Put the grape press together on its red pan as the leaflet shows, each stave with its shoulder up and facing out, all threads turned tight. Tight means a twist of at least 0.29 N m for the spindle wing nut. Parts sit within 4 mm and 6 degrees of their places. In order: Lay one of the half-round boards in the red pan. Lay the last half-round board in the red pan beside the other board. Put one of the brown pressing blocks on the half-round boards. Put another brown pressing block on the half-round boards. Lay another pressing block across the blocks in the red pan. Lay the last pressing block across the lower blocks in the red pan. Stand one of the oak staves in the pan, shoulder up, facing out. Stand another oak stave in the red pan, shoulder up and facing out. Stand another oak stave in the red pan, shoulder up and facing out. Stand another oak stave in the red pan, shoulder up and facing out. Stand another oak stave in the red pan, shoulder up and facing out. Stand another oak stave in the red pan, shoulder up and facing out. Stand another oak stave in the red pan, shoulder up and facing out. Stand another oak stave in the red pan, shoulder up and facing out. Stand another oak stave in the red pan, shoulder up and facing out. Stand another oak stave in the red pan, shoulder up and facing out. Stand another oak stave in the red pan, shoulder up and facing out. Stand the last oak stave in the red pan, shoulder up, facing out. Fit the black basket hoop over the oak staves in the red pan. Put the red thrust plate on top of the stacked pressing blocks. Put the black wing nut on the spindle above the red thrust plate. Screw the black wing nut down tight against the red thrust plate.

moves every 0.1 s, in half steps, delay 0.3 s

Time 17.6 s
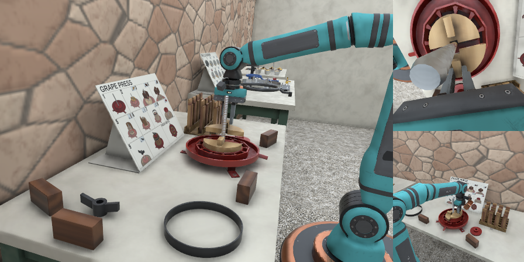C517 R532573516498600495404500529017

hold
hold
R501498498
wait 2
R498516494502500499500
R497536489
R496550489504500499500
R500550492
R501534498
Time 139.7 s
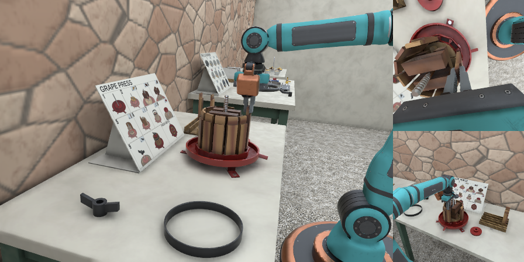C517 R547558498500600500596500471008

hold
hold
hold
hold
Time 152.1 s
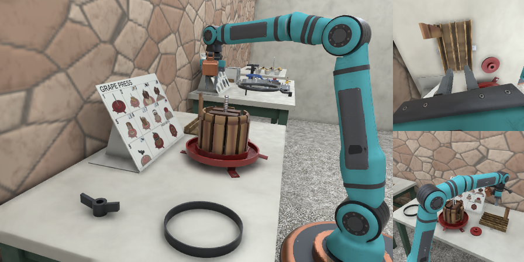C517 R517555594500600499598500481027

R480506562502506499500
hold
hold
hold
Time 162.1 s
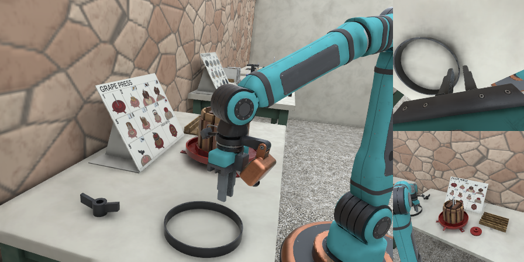C517 R523592412500600500560500580022

R501532502
R501516502498500501478
hold
R503500500
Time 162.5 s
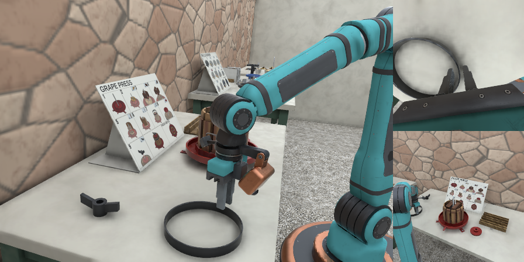C517 R523598412500600500560500580022

R503498500
R503494500
R504470505
R505440514500500500500
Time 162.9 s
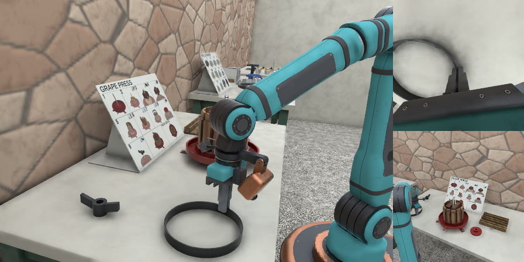C517 R523601412500600500560500580002

R510406543500502500500
R516384571498504501500
R521374602500506503500
R527376621500506503500
R527382633500506503500
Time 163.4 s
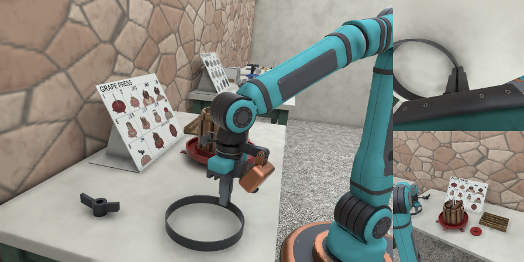C517 R523595414501600500560499580002

R529390640498506501500
R531396644500506500500
R532400647500508500500
R532400649501508502500
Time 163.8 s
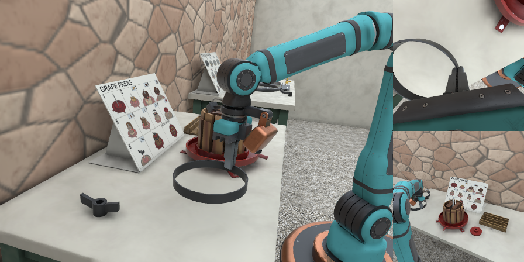C517 R527576431500600500563500578002

R532402650
R531402650501506502500
R531402648501506502500
R532402648501508502500
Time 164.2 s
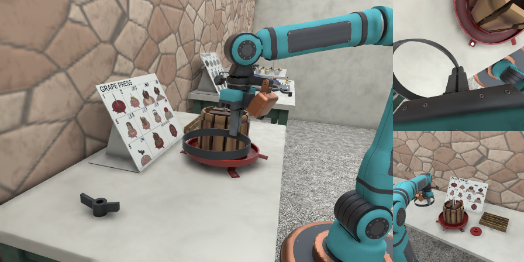C517 R531561453501600499565500576002

R533404651
R533410654501506501500
R534424657501506501500
R535454660501508501500
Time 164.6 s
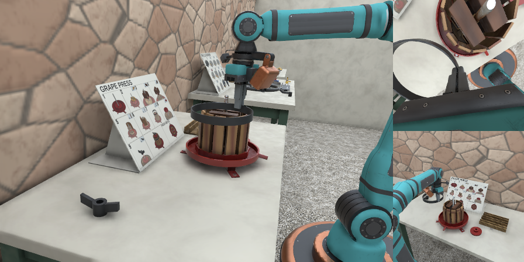C517 R536547476500600500568500574002

R533492656
R527544628500506500500
R520584591500506500500
R511596551
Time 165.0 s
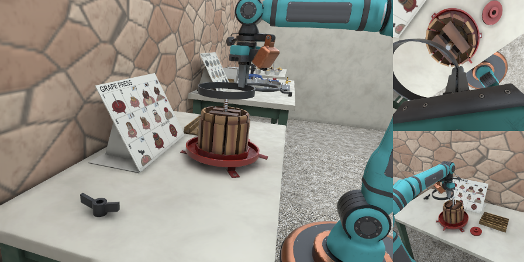C517 R541535500500600500570500572002

R507584524
R503554508
hold
hold
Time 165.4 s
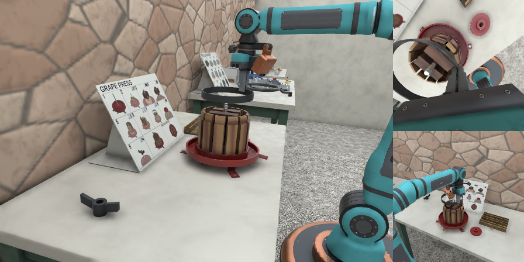C517 R544545517501600500572500569002

hold
hold
hold
R500506500
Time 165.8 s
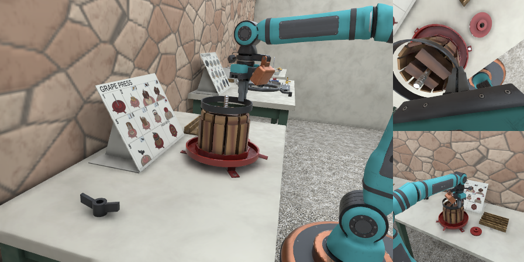C517 R544552518501600500572499569002

R497516500499500499500
R496526502
R497530500
R500524500
R501516499
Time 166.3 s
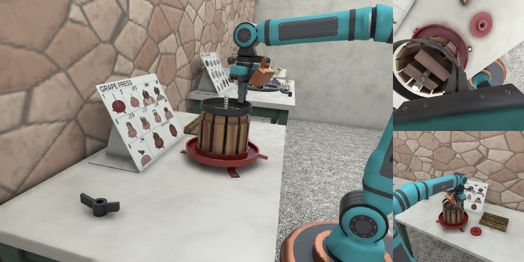C517 R544554519501600500572499569002

hold
hold
R501498499
R501496499
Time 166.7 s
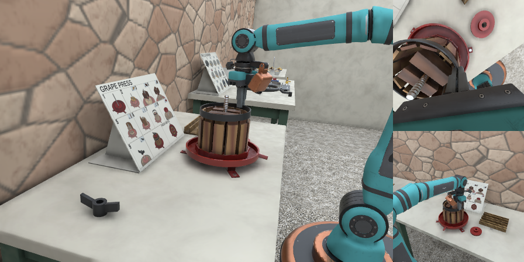C517 R544558519502600500572499569002

hold
hold
R501496499500500500512
hold
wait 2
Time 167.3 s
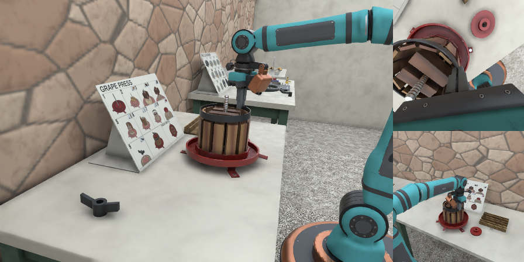C517 R543559519502600500572499569002

R503494500
R503472506
R506454520501502501500
R514460560501508501500
R525486604500518503500
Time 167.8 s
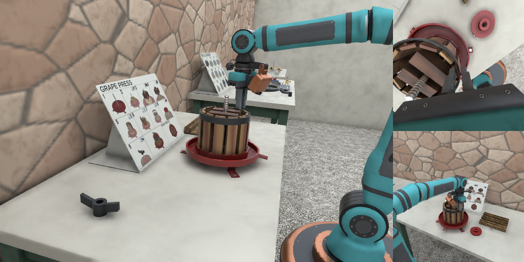C517 R543558519502600500572498569014

R533524640499526501500
R535556652499532501540
R532590640502532501540
R529620617502534501540
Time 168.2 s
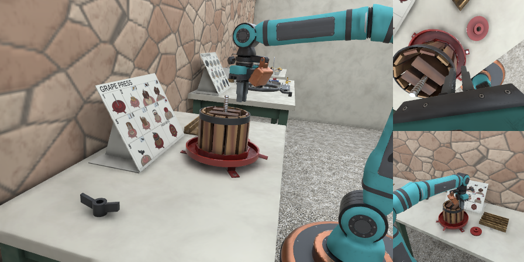C517 R545553525501600500575499567014

R521642585502532501520
R517650556502530501500
R510632531502524501500
R506606514502516501500
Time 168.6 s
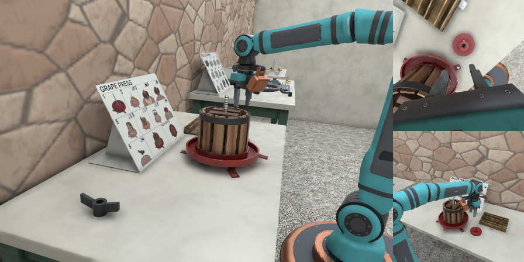C517 R550565548500600499585500553058

R503566504
R503534499502504501500
hold
hold
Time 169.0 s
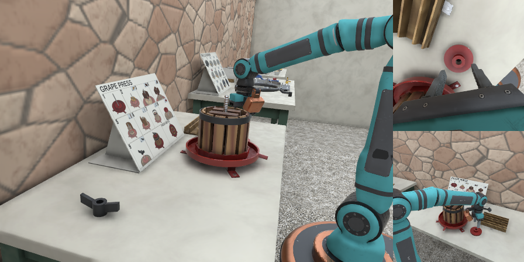C517 R551586555500600499591500541060

hold
R501496498
hold
hold
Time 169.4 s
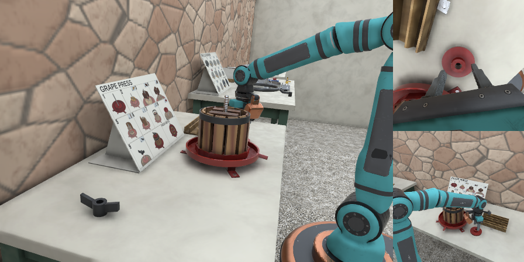C517 R552591555500600500592500539060

hold
R501496498
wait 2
R500520496
R500540496
R499554497
R501550498
R501534498500500500500
R503518499500500500460
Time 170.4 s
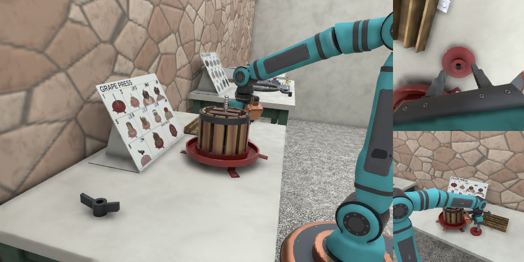C517 R551593555500600500592500539060

R501506498500500500460
R501500498500500500460
R501498498500500500490
R501494498500500500490
